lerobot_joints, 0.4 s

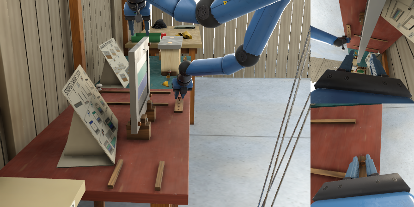R joints 37 16 64 -31 -50 -128, 463 -621 41, 16 -63 -76, -97 -25 0, 24. L joints -33 59 54 29 -92 -50, 612 -264 406, 0 -58 -82, 100 -1 1, 48. Torso joints 703. Base. Camera 431 1147 555, 8 -95 -30, -100 -8 -1
{"right_j1.pos": 37.4, "right_j2.pos": 15.5, "right_j3.pos": 63.7, "right_j4.pos": -31.4, "right_j5.pos": -50.1, "right_j6.pos": -127.6, "right_grip.pos": 25, "left_j1.pos": -33.4, "left_j2.pos": 59.4, "left_j3.pos": 54.4, "left_j4.pos": 28.7, "left_j5.pos": -92.2, "left_j6.pos": -50.4, "left_grip.pos": 51, "t1.pos": 703.0, "forward.pos": 0.0, "left.pos": 0.0, "turn_left.pos": 0.0}

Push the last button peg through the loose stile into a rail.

{"right_j1.pos": 37.4, "right_j2.pos": 15.5, "right_j3.pos": 64.0, "right_j4.pos": -31.2, "right_j5.pos": -50.4, "right_j6.pos": -127.8, "right_grip.pos": 0, "left_j1.pos": -33.4, "left_j2.pos": 59.5, "left_j3.pos": 54.4, "left_j4.pos": 28.7, "left_j5.pos": -92.2, "left_j6.pos": -50.4, "left_grip.pos": 51, "t1.pos": 703.0, "forward.pos": 0.0, "left.pos": 0.0, "turn_left.pos": 0.0}
